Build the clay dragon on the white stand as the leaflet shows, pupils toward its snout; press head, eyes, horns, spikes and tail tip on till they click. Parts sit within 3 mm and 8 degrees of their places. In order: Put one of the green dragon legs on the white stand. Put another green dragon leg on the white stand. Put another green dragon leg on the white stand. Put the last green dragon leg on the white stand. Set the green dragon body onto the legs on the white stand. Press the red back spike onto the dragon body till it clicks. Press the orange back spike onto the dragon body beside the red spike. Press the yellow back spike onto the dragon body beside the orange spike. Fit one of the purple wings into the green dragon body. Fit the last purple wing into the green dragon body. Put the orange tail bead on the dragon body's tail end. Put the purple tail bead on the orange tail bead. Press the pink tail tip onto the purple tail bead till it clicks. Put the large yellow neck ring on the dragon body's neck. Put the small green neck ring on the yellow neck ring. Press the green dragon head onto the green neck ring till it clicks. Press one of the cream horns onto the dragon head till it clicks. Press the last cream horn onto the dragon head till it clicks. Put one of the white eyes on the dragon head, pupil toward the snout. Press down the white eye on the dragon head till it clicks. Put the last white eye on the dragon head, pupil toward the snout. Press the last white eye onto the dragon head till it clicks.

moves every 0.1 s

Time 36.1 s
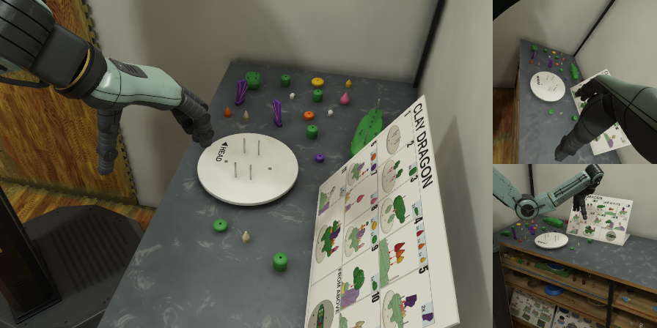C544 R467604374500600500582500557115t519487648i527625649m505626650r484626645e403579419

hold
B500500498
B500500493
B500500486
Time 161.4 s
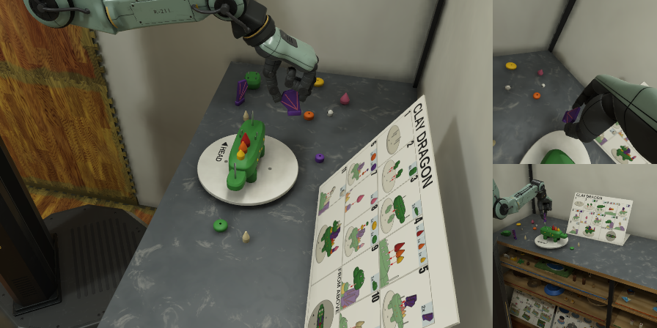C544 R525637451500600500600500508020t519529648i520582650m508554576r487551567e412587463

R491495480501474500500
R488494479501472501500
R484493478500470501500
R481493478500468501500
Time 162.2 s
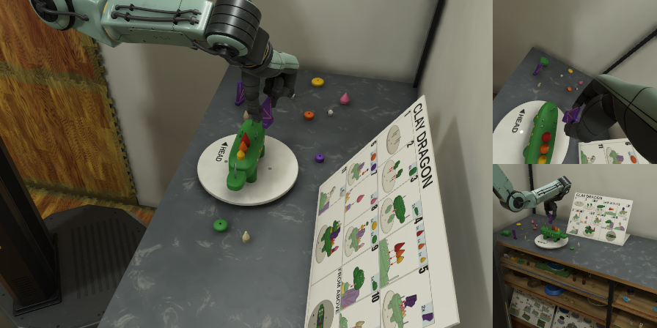C544 R510632433501600500551500586020t519529648i520582650m508554576r487551567e424579446

R488505490501475502500
R493506495500482502500
R497504498500490501500
R499501500500497501500
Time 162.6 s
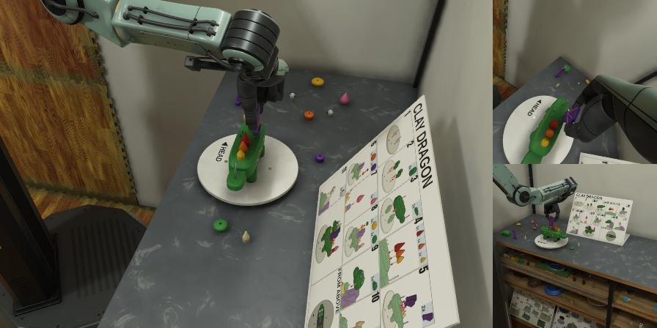C544 R507635430501600501524499597020t519529648i520582650m508554576r487551567e430574441

hold
R499500501
hold
R500502500499501501500
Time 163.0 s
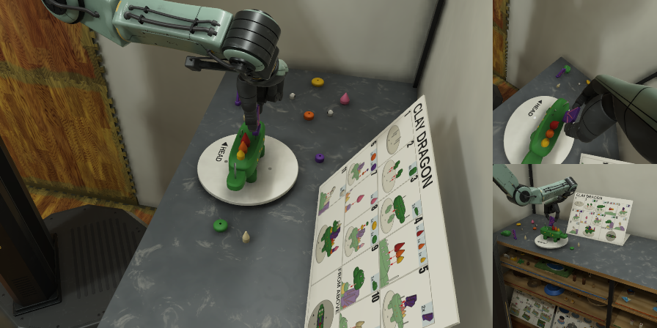C544 R506634430500600500524500597020t519529648i520582650m508554576r487551567e430574442

R500504499498501501500
R500505500
R500505500
R500504500
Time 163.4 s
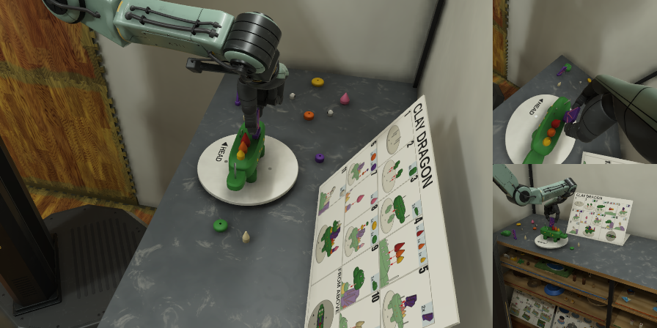C544 R506637430499600499525501597020t519529648i520582650m508554576r487551567e430574442

R500503500
R499503500t502513497r500501500
R499503500
hold
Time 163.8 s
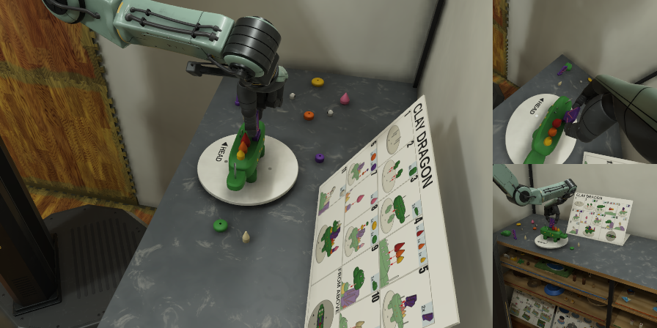C544 R506638430499600499525501597020t520529648i520583650m508554576r487552567e430574442

hold
Rt501512498
Rt501506499i501494499
Rt500500499i500501500
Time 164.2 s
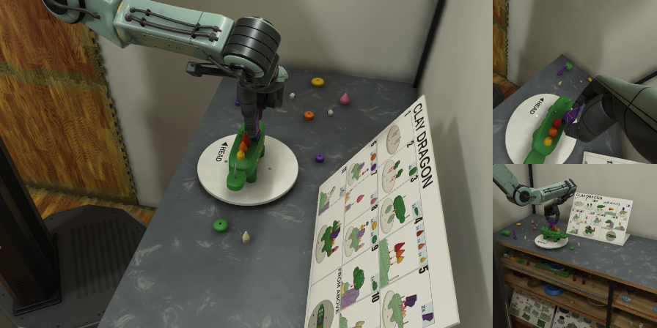C544 R506638430499600499525501597021t520529648i520583650m508554576r487552567e430574442

Rt500499500
hold
Rt500499500i500501500
Rt500499500
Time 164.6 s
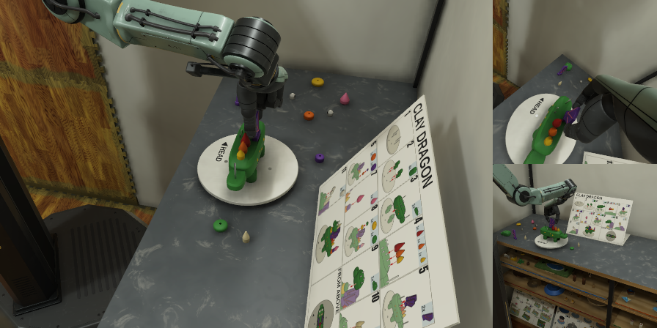C544 R506638430499600499525501597024t520527648i520585650m508554576r487552567e430574442

Rt500495500i500505500m500500501r500499501
Ri500505500m500499506r500498506
Rm500498509r500497508
Rm500498509r500497508
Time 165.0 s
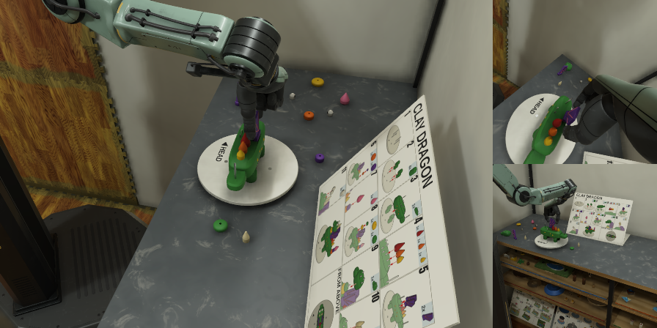C544 R506638430499600499525501597030t520523648i520590650m508553583r487549574e430574442

Rm500500507r500499506
Rm500500504r500500504
hold
Rm500500501
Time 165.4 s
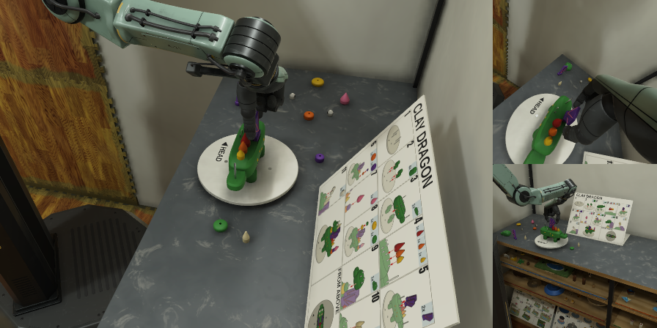C544 R506638430499600499525501597030t520522648i520590650m508552589r487548579e430574442

R500492500r500500501
R500479501
R499473514500501500500
R497476532500503500500
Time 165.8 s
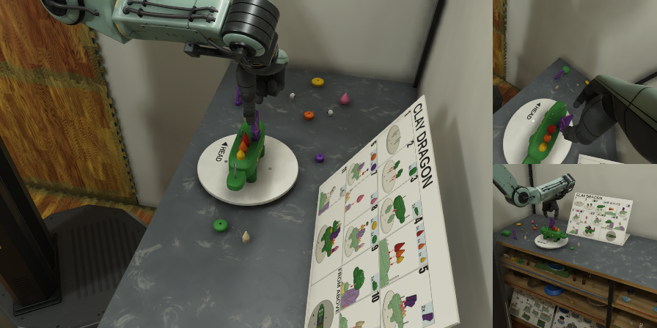C544 R506629434500600499526502596030t520522648i520590650m508552589r487548580e429576443

R495487546500506500500m500500501
R494501552500509500500
R493512554501510500500
R493516552501510500500
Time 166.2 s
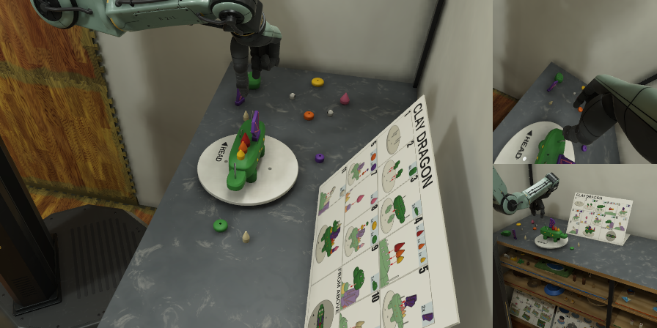C544 R504630456499600498539502592030t520522648i520590650m508552590r487548580e419584455

R494518551501509500500
R494519552501508499500
R494520552501508499500t499500500
R493521551501510499500
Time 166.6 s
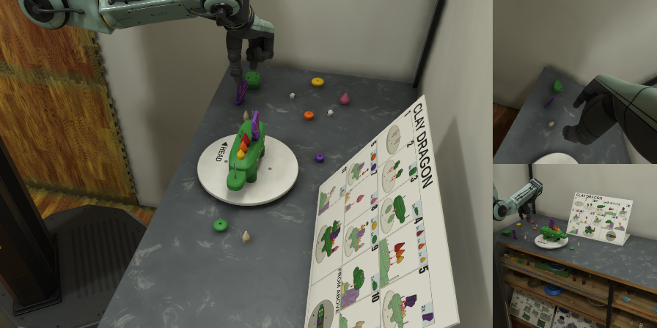C544 R502638479499600499551502586030t520522648i520590650m508552590r487548580e409589465

R494524549501510499500
R494527546501507499500
R495527536501505499500
R497525523501503499500
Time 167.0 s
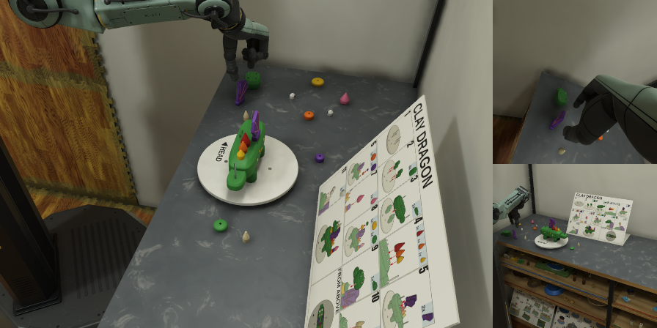C544 R500650497499600499559501580030t519522648i520590650m508552590r487548580e401591471

R498517512501502500500
R499507504
hold
R500500499500500499500
